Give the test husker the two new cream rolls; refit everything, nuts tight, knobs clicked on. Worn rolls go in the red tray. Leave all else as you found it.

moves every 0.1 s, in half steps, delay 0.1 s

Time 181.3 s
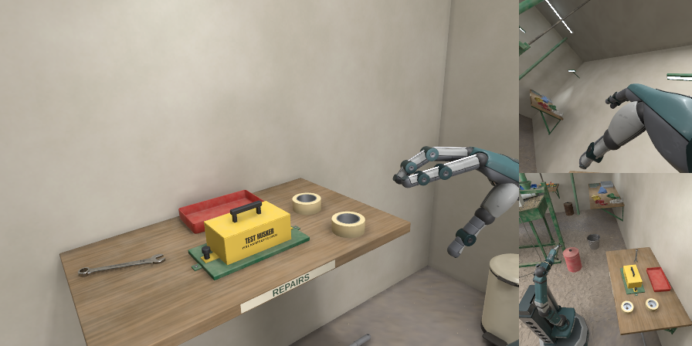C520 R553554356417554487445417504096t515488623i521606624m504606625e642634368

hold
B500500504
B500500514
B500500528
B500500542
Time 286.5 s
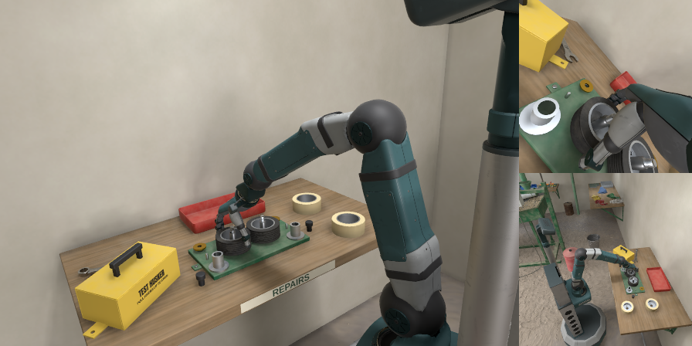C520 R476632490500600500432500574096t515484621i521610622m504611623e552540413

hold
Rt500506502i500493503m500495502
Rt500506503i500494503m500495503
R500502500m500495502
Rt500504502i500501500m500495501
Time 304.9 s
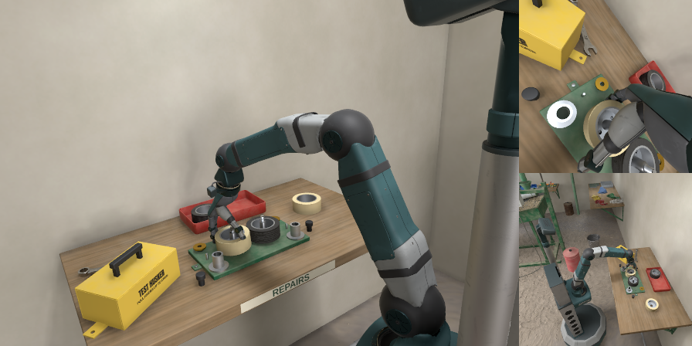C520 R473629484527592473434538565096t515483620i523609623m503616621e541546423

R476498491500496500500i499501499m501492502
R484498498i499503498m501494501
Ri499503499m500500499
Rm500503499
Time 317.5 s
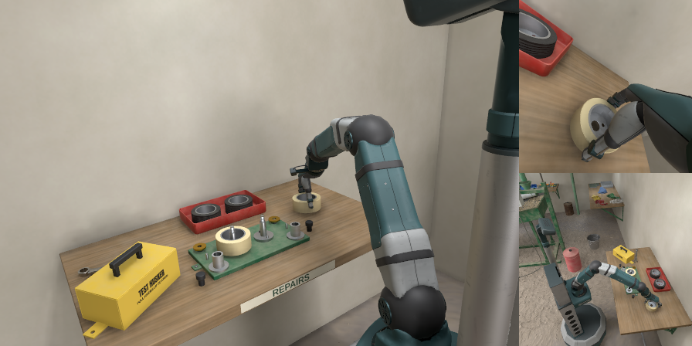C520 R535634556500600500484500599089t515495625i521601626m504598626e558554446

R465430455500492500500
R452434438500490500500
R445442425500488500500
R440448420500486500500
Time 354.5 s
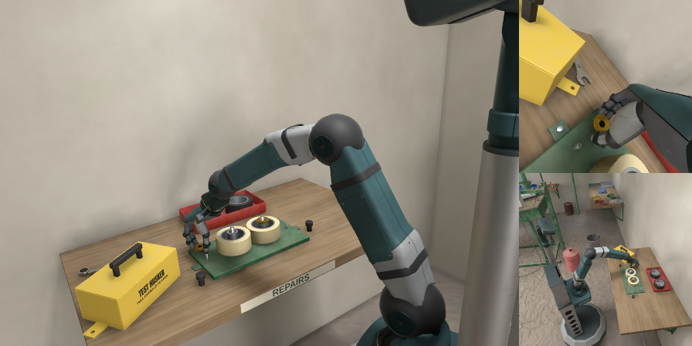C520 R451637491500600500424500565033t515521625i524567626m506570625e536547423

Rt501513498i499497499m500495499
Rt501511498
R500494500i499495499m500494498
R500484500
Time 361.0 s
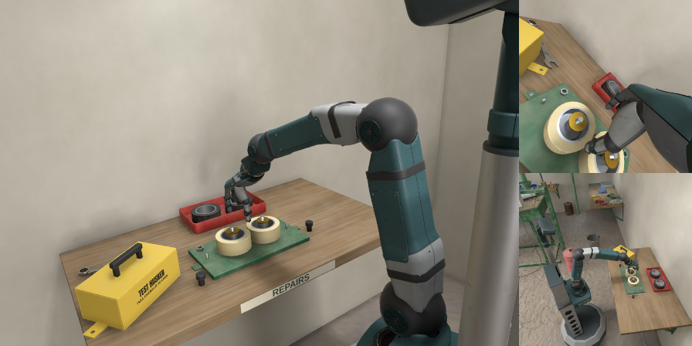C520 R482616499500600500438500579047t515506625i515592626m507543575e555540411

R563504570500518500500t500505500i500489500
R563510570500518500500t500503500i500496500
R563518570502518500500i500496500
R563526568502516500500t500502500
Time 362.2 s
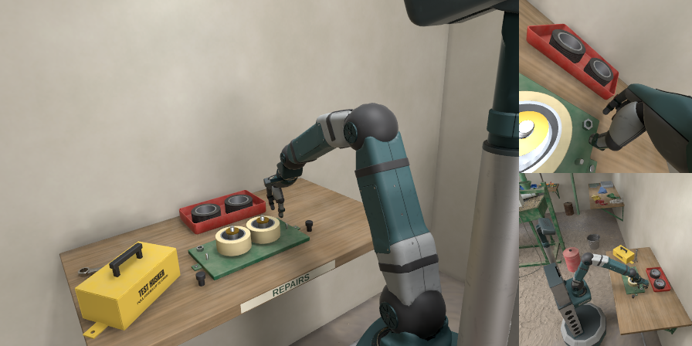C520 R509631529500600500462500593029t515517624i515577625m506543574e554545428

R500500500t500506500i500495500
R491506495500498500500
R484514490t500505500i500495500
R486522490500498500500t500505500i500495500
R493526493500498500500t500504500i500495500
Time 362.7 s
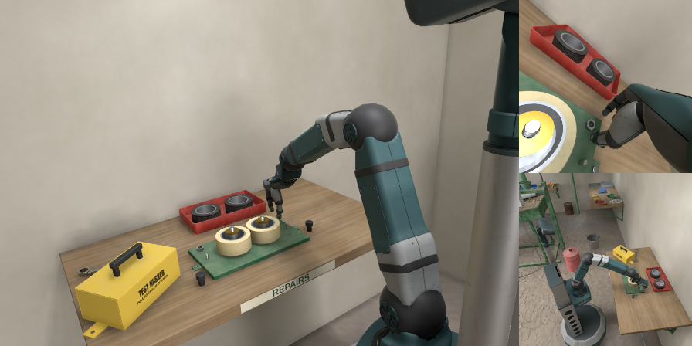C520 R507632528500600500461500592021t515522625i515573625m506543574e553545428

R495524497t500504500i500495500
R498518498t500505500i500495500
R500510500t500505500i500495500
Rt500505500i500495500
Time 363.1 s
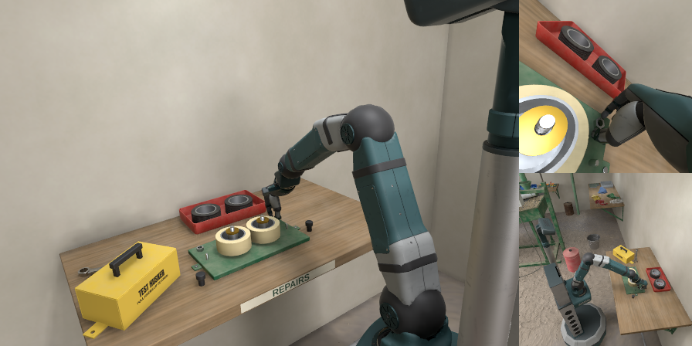C520 R506637527500600500460500592013t515527625i515567626m506543574e552545430

Rt500505500i500494500
Rt499505500i500494500
Rt500502499i500497499
Rt500507497i501493497m500500498
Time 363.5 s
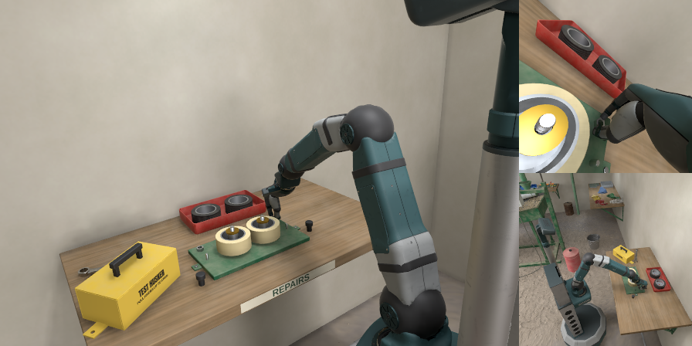C520 R506638527500600500460500592007t515531625i515562626m506543575e552545430

Rt501512496i502488496m500500497
Rt501514496i502487496m500500497
Rm500500497
Rm500500497
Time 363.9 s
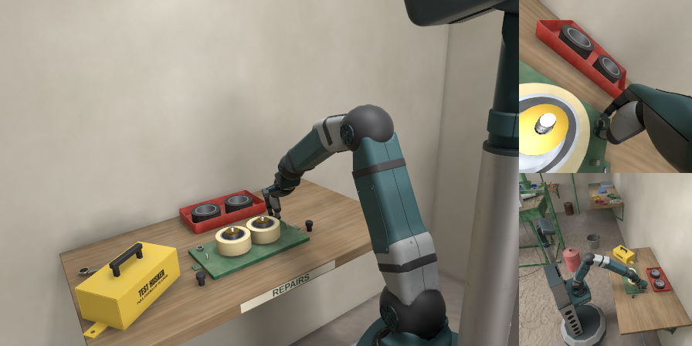C520 R506638527500600500460500592005t515532624i515561625m506544572e552545430

Rm500500497
R500498500m500500497
R500490500
R500476498m500500497
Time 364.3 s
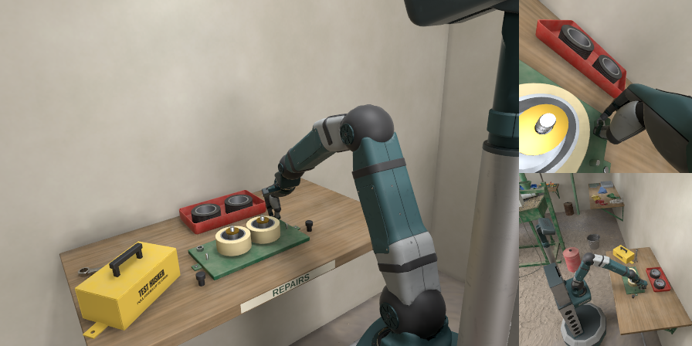C520 R506638527500600500460500592005t515532624i515561625m507544568e552545430

R497456492
R494438485500498500500m500500497
R485428466500494500500
R478426447500490500500
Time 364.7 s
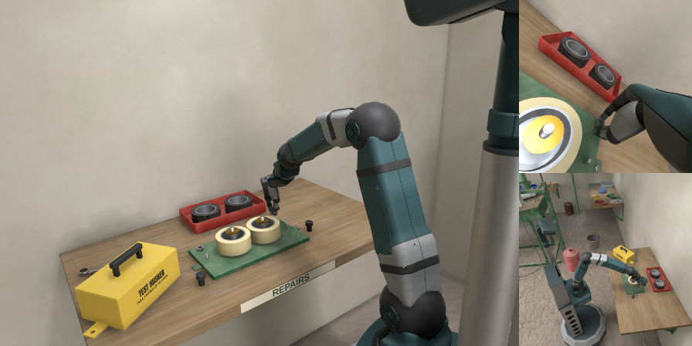C520 R505627525500600500459500591005t515532624i515561625m507544565e554544426

R472438431500488500500t502512496m500501498
R471454425500488500500
R472478433498488500500
R476498447498490500500
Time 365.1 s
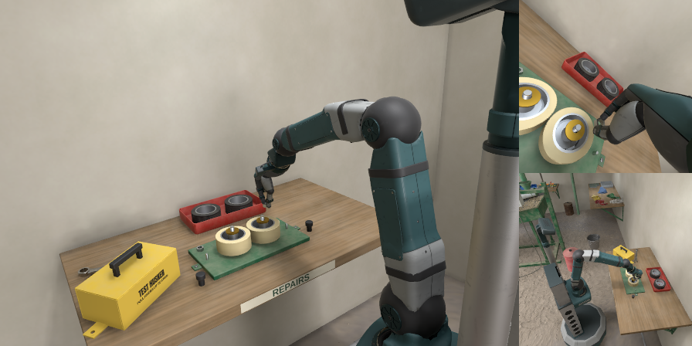C520 R500615510500600501452499587006t516532624i515561625m507545563e558540413

R485516470
R492524487
R495518497
hold
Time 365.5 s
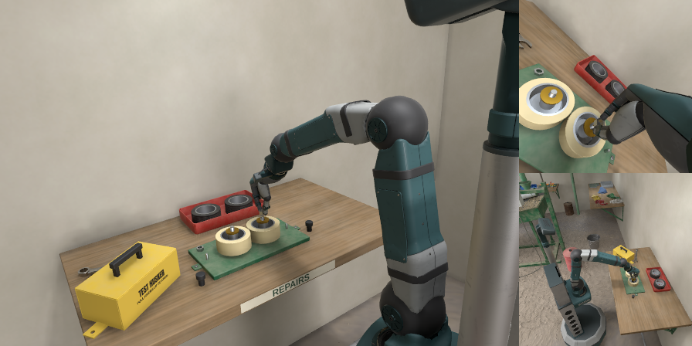C520 R498619504500600500449500586006t516532624i515561625m507545562e559539409

hold
hold
R500502500
R500504500500498500500
R500506500
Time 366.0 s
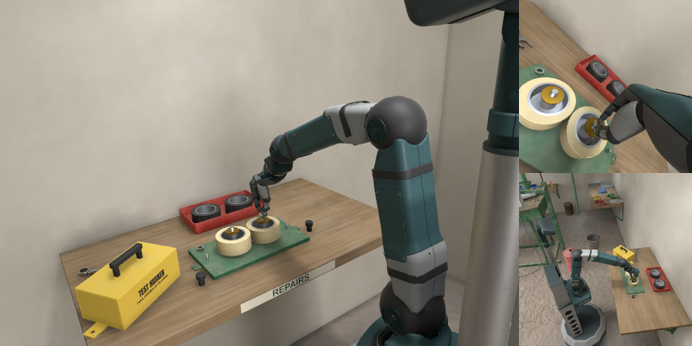C520 R498619504500600500449500586006t516532624i515561625m507545562e559539410

R500508500
R500508500500500500500
R500508500
R500510500
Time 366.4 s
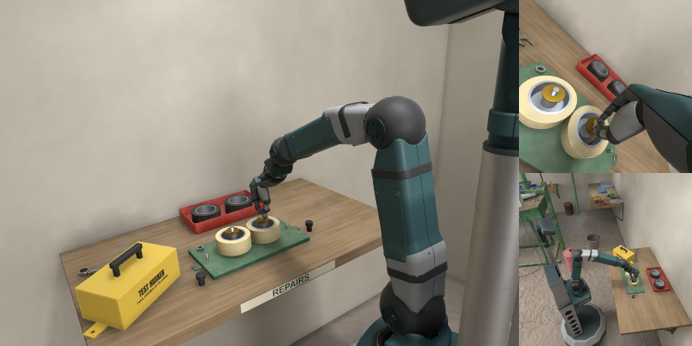C520 R497621504500600500448500586006t516533624i515561625m507545562e559539410

R500508500
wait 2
Rt500509498i502490497
R500502500t500503499i501497499
Rt500499500i500501500
R497500496t500497500i499503500
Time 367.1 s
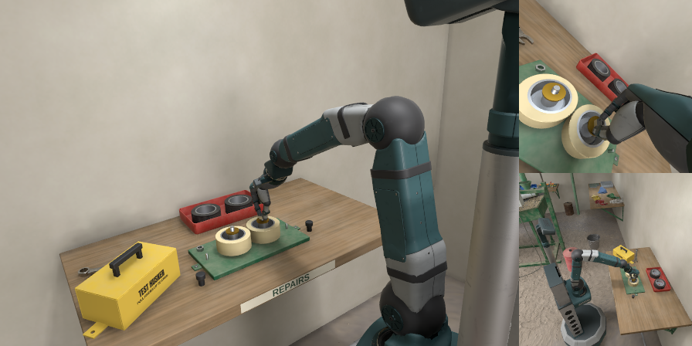C520 R497622505500600500448500586007t516532624i516562626m507545562e558539411

R484502484500496500500t500495500i499505500
R472502474500492500500t500494500i500506500m500499505
R492502471t500496500m500499504
R519500477500500500500i500502500m500499508
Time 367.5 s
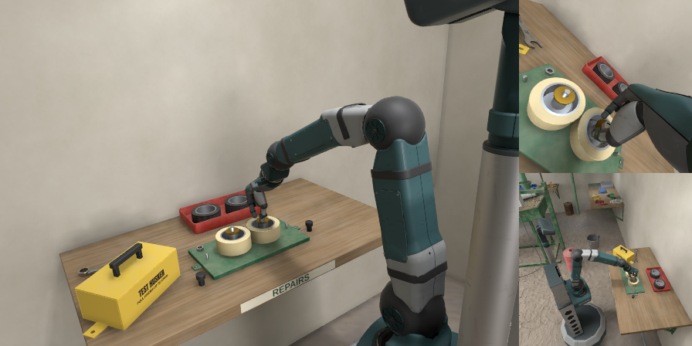C520 R494622501500600500445500584015t516526624i515568626m507544565e558539410

R526498496500504500500m500499507
R521500517500506500500i500499499m499500506
R529500518500508500500i499497499
R542500512500508500500
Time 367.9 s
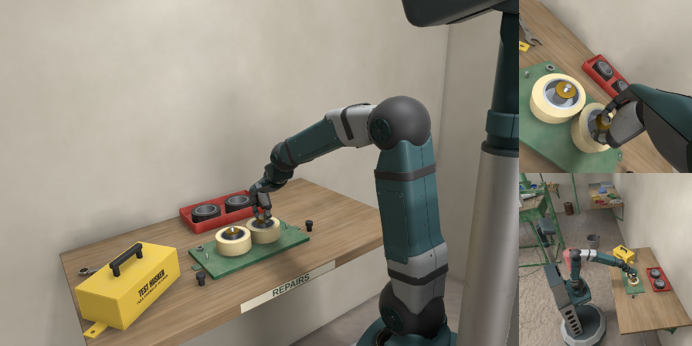C520 R498622501500600500447500585018t516525624i516573626m506543573e560539407

R537500521500508500500i499491499m500500501
R515500536500508500500i500488499
R484500545500502500500
R463502538500496500500i500499500
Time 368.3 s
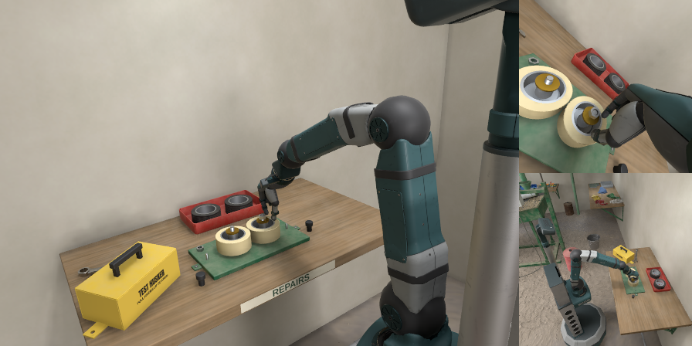C520 R503622506500600500452500588015t516525624i515567625m506543574e560539409

R465500511500494500500i500502500
R474500488500494500500
R471498484500494500500
R464500489500494500500t505503500
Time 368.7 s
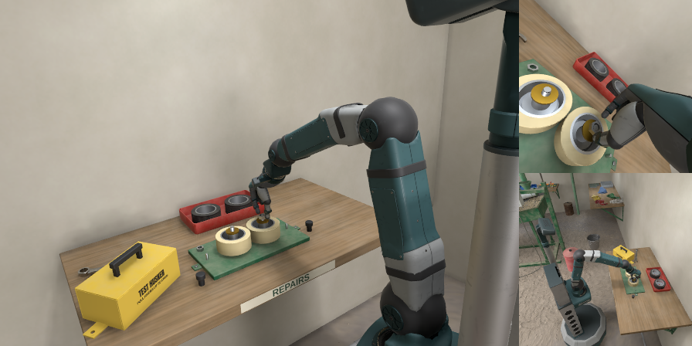C520 R496622508500600500448500586019t510521624i515568625m506543574e557540414

R471500480500494500500t507507500
R487498466502494502500t505511499
R516498457
R539500462500502500500t499501500
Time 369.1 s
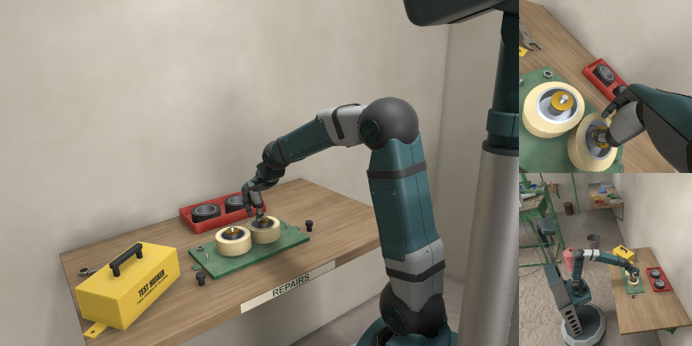C520 R492622502500600501444500583014t517526624i515568625m506544574e557540412

R537500491498506500500t498498500
R526500514498508500500
R531502518498508500500
R542502512500508500500
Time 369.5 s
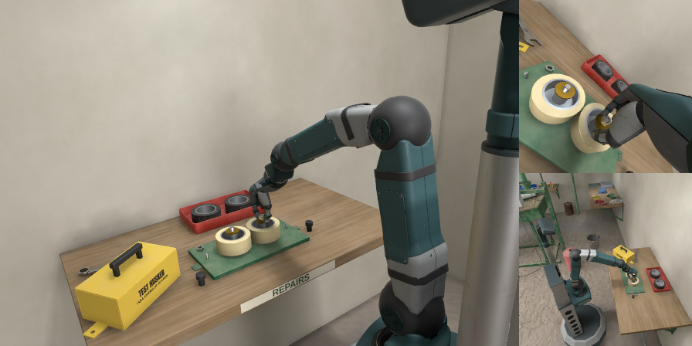C520 R498622501500600500448500585018t515526624i516573626m506544574e560538407

R537502521500508498500i499491499
R515500534500506498500i500488499
R484500545500502500500i500494499
R463500538500498500500i500499500
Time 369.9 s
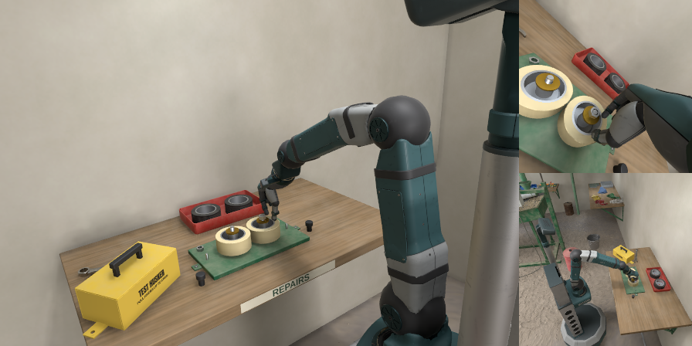C520 R503622505500600500452500588015t515525624i515568625m506543574e560539409

R463500511500494500500i500502500
R474500488500494500500
R471500484500492500500
R464500489500492500500t506503500
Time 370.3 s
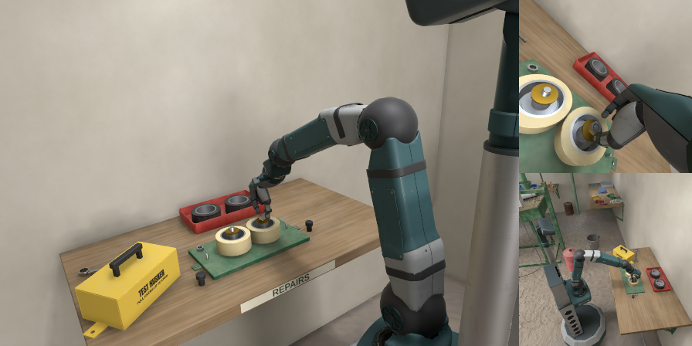C520 R496622508500600500448500586019t510522624i515568625m506543574e557540414

R471500482500494502500t508507500
R487500466500494502500t507511499
R516500457500498500500
R539500462500504500500t499501500
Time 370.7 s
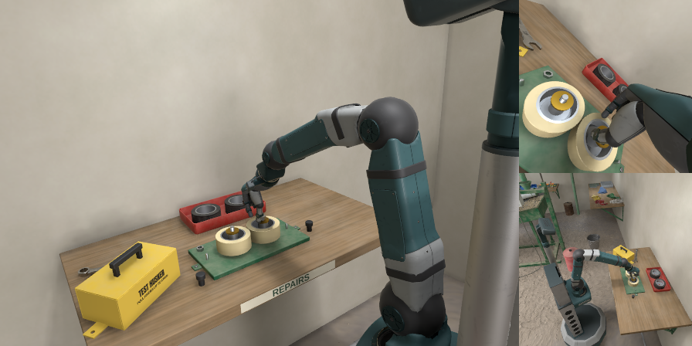C520 R492623502500600500444500583014t517526624i515568625m506544574e557540412

R537500489500506500500t498498500
R526500514500506500500
R531500518500508500500
R542500512500508500500
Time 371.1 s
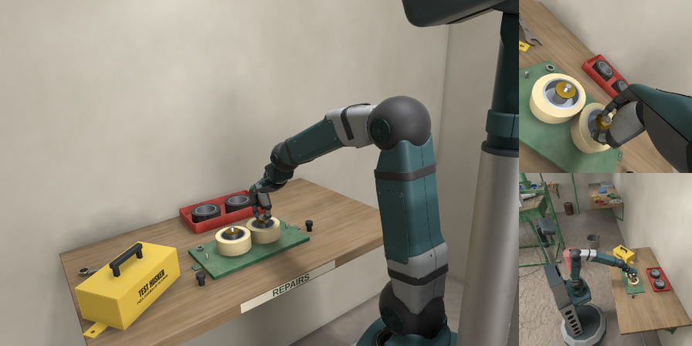C520 R498622501500600501447500585018t516525624i516573626m506544574e560539407

R537500521498508500500i499491499
R519502534498508498500i500488499
R506502529
Ri500499500
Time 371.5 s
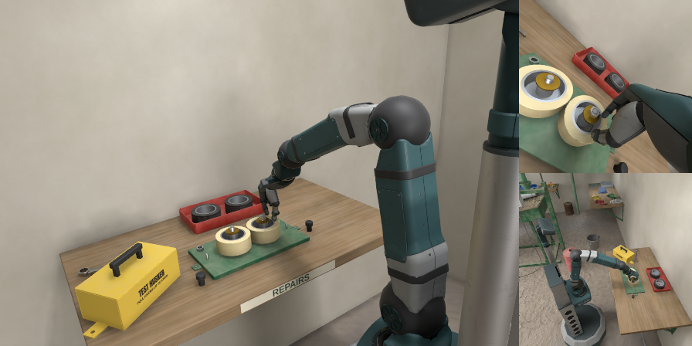C520 R503623506500600499452501588015t516525624i515567625m506543574e560539409

Ri500502500
hold
R499500504i500501500
R478500515500498500500
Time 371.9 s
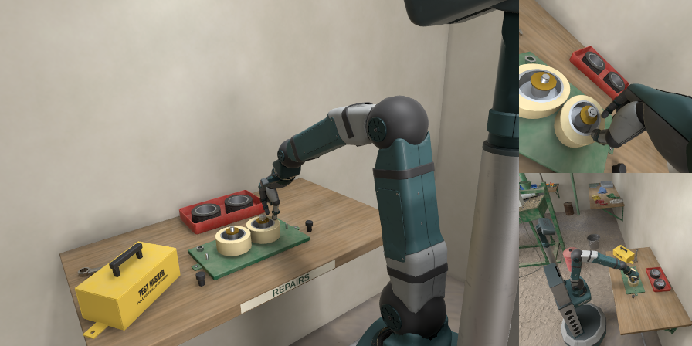C520 R504623506500600500452501588015t516525624i515568625m506544574e560539410

R459502526500494500500
R461502510500494500500
R474500486500494502500
R471498482502494502500
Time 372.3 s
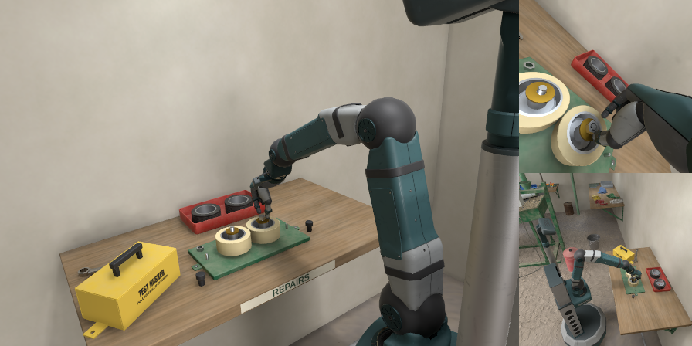C520 R497623509501600499449501586017t511524624i515568625m506544574e557540414

R464500491502492500500t506503501
R471500482500492500500t507507500
R487498466t505511499
R516498457
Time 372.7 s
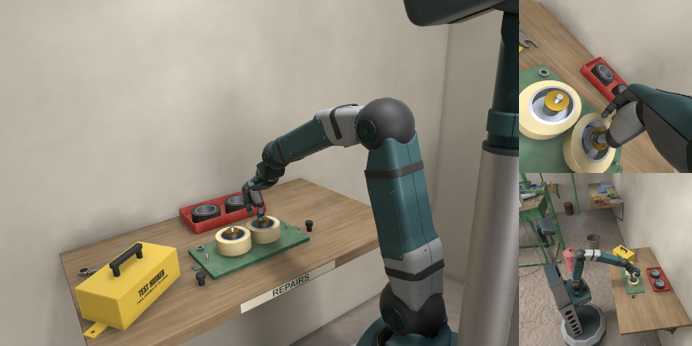C520 R492623505501600500445500583017t516524625i515568625m506544574e556540414

R537500462500504500500t499501500
R537500489500506500500t498498500
R526500514500506500500
R531502518500508500500
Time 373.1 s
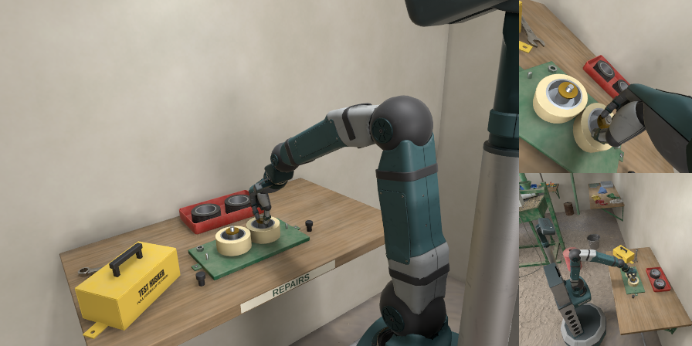C520 R497622499500600501447499585016t516526624i516570626m506544574e560538407

R542502512498508500500
R537502521498508498500i499492499
R515500536500506498500i500488498
R482500541500500500500i500494499
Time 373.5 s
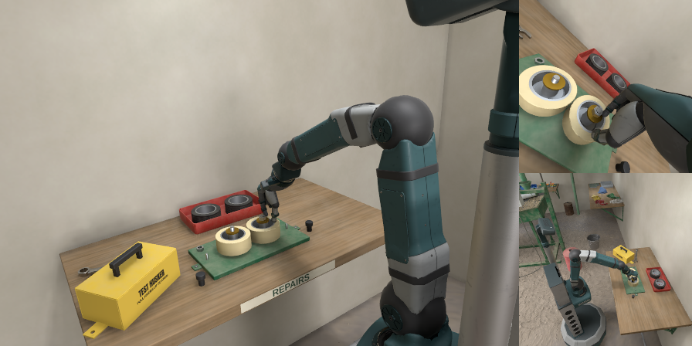C520 R503623504500600500451500587016t515525624i515570626m506543574e561539408

R459502534500496500500i500499500
R457500512500494500500i500501500
R467500495500494500500i500501500
R472498486502494502500t505504500i500501500
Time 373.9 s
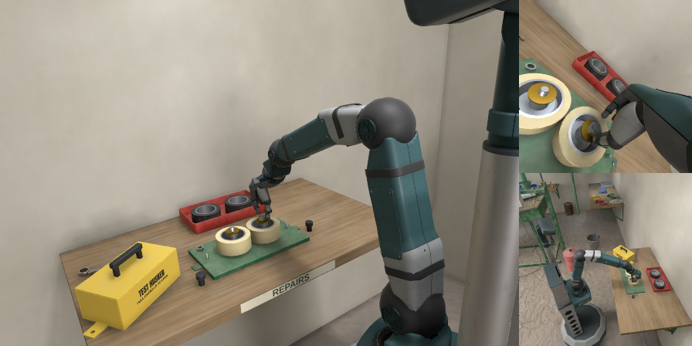C520 R497623509501600499449501586019t510522624i515567625m506543574e556540414

R474500486502494502500t508508500
R484500476500494500500t509512499
R499500468t506512499
R523500464500500500500t502505499
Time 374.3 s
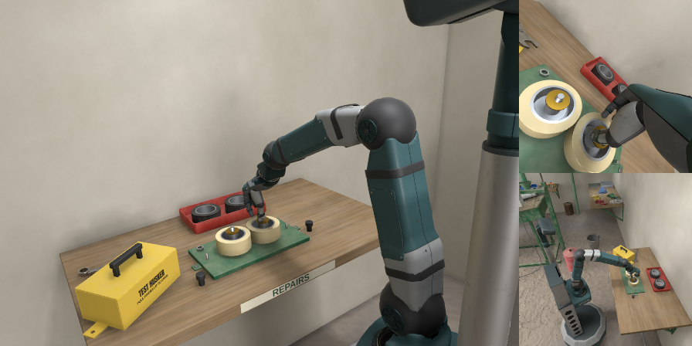C520 R492623504501600500445500583015t517526624i515568625m506543574e556540413

R538500468500504500500t499499500
R536500487500506500500t498497500
R531502506500508500500t498497501
R532502513498508500500i499493499
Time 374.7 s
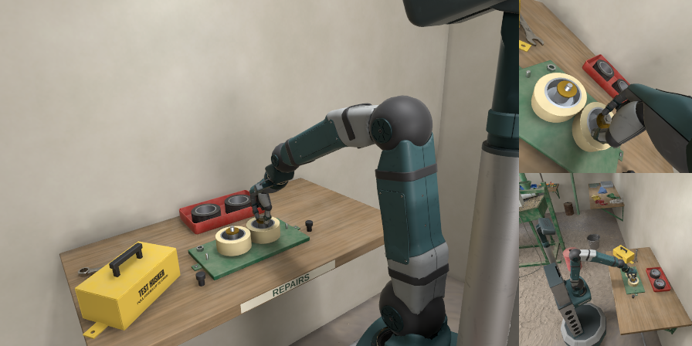C520 R498623500500600501447499585018t516526624i516576626m506543574e560538407

R531500516498508498500i499489499
R520502525500506498500t499500500i500485499
R503502534i501486498
R481502537500500500500
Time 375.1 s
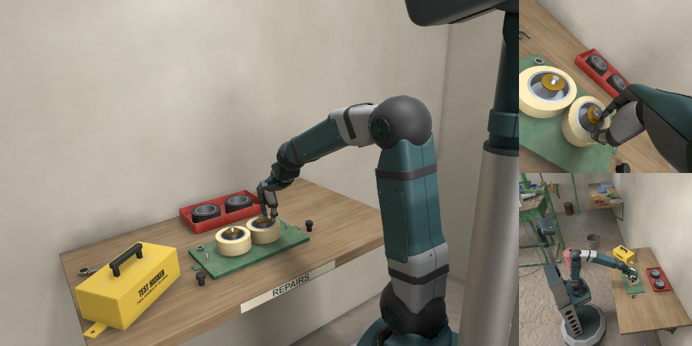C520 R502623504500600500451500587015t515525625i515567626m506543574e560539408

R464500532500496500500i500500499
R464500513500494500500i500504501
R469498494500494500500i500505501
R472498486500494502500t505506499
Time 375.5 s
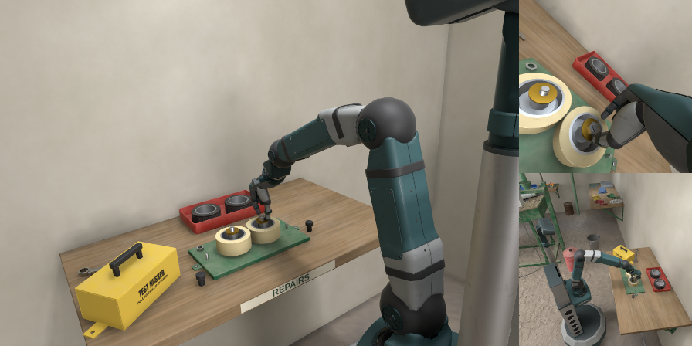C520 R496623509501600500449501586020t509519625i516566625m506544574e556540414

R474500486500494502500t508509499
R485500478t509512499
R499500468500496500500t506512498
R523500462500500500500t503506499
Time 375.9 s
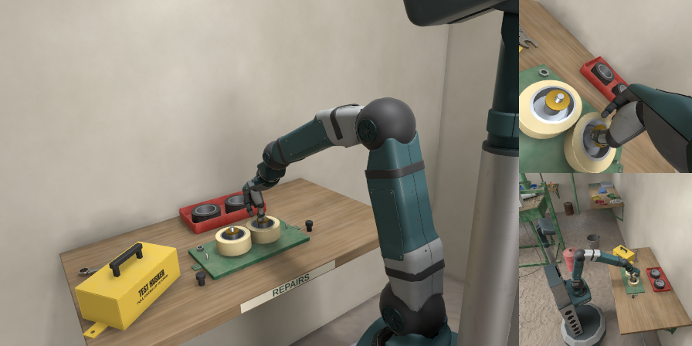C520 R492623504500600500445500584015t516526624i516568625m506544574e556540413

R536500468500504500500t499499500
R537500489500506500500t497497501
R531500506500506500500t497497501
R533500515500508500500
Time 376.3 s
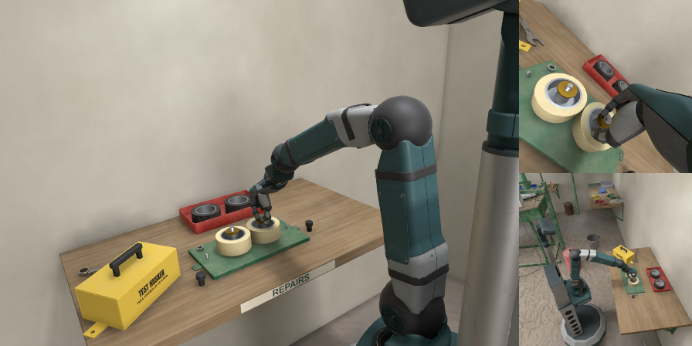C520 R498623499500600501447499585017t516527624i518574626m506544574e560538407

R535502519498508500500i498491499
R524502525498506498500i499487498
R509500531500504498500i499486498
R502502526i499494499
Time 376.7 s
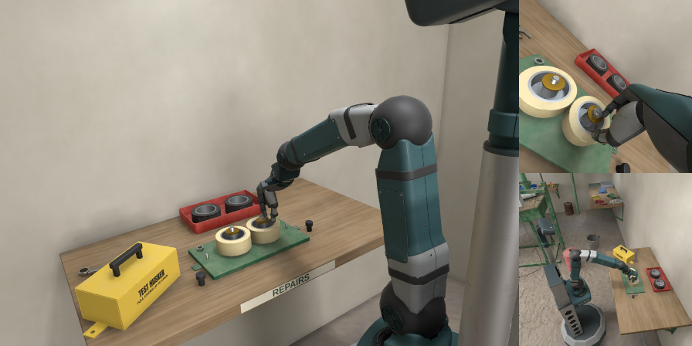C520 R502623504500600500451500587015t515526625i516568625m506543574e560539408

R502500512500502500500i500501500
Ri500503501
R500500500
hold
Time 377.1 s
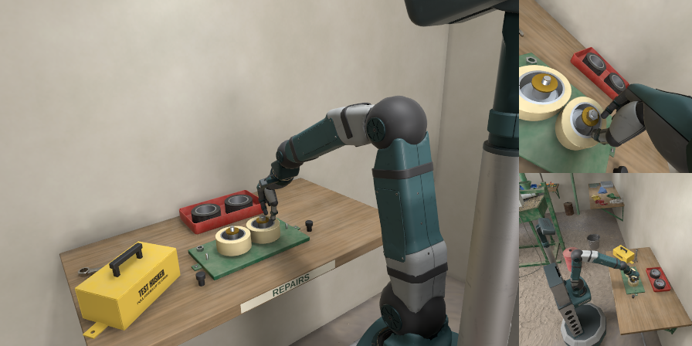C520 R502623506500600500452500588014t515526625i515567625m506543574e559539410

Ri500501500
R489500506500498500500
R470500519500496500500
R462500520500494500500
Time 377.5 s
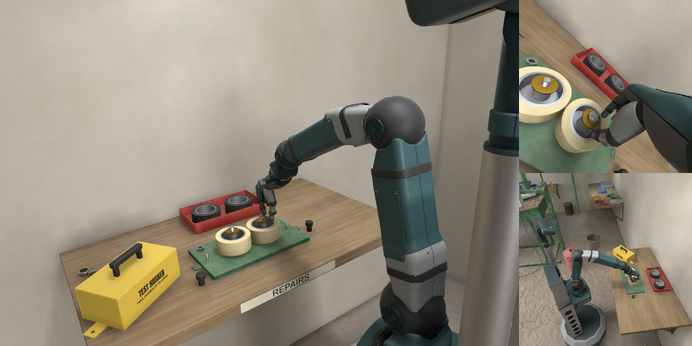C520 R501623507500600500451500587015t515526625i515568626m506544574e559539411

R466500503500494500500
R470500488500494500500
R472500486500494502500t508506500
R477500479500496502500t513508500
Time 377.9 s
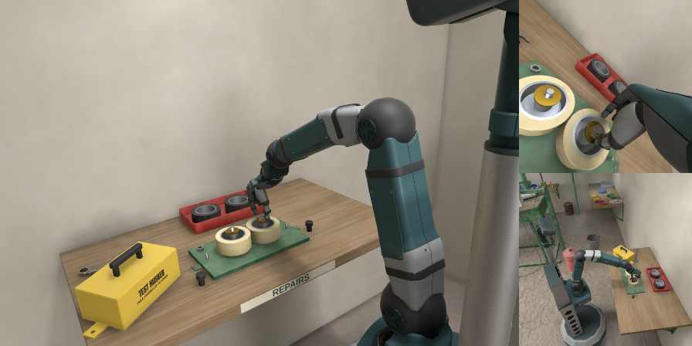C520 R495623508501600500447501585021t503519624i515568626m506544574e556540415

R487498468500496502500t518511500
R507498465t515513498
R534500467500502500500t502503499
R541500478500506500500t497498500
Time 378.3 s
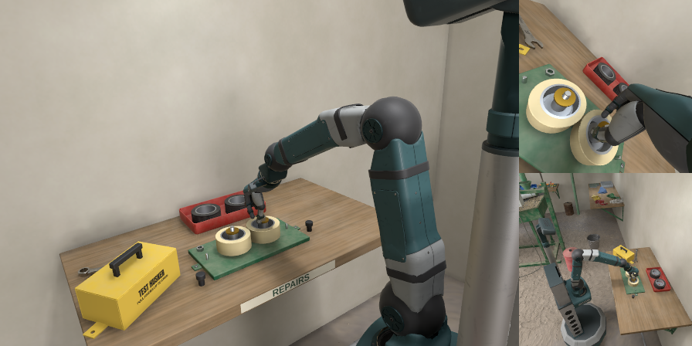C520 R494623501500600500445500584012t520529624i515568626m506544574e558539411

R534500497500506500500t495496501
R530502512498508498500
R535502517498508498500i499493499
R531502522498508500500i498489498
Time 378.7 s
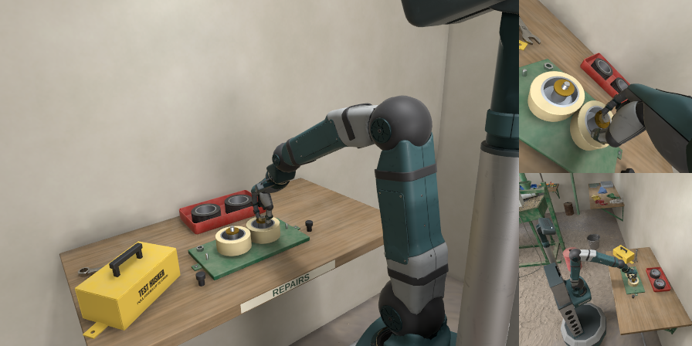C520 R499623501500600500448500586020t516526624i518578627m506544574e560538407

R521502531500506500500i499485498
R493502537i500487498
R471500537500498500500i500498500
R463500524500494500500i500503501
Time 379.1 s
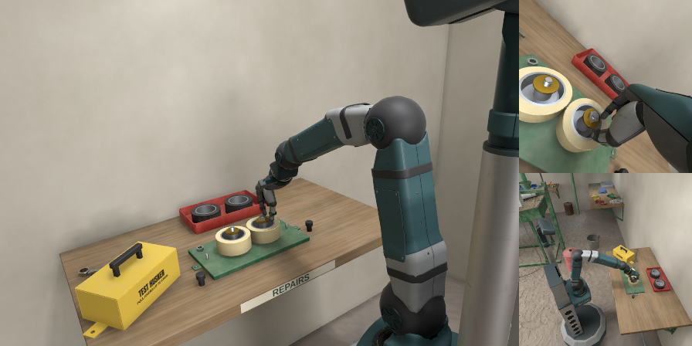C520 R501623507500600500451500587014t516525624i515564625m506543574e559539411

R466500503500494500500
R470500490500494500500
R472500486500494500500t506506500
R476500477500494500500t512508500
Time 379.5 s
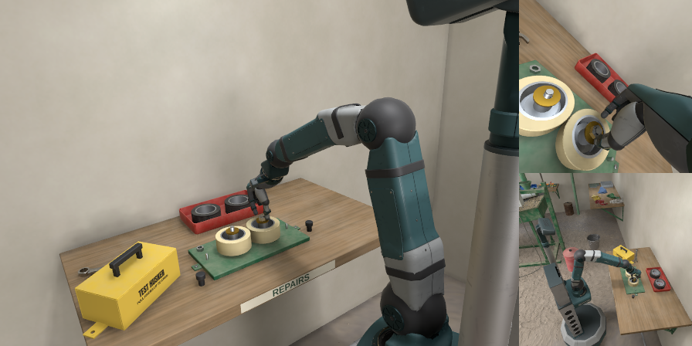C520 R495623508501600500447500585022t505518624i516567626m506544574e556540415

R487500468500496502500t516512500
R509500464t511512499
R534500467500502500500t501503500
R541498478500506500500t497498500
